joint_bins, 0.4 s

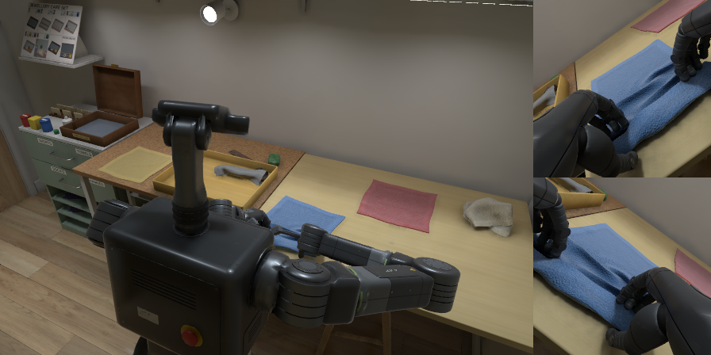R joints 74 46 -92 126 19 -66 87, 462 -85 770, 15 19 -97, 97 16 19, 36, tips 15 22 125, 21 72 125, 4 72 125, -13 73 122, -27 74 109. L joints 50 38 -64 126 15 -76 68, 457 61 774, 16 -19 -97, -97 16 -19, 36, tips 15 -21 125, 21 -71 125, 4 -73 125, -13 -72 121, -27 -75 109. Torso joints 199. Base. Camera -379 -359 1602, 76 36 -54, 43 -90 -1

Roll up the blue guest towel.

129 128 129 127 133 128 126 96 128 128 128 128 128 128 128 128 128 128 128 128 128 128 128 128 129 130 135 132 120 129 95 128 128 128 128 127 128 128 128 128 128 128 128 128 128 128 128 128 128 128
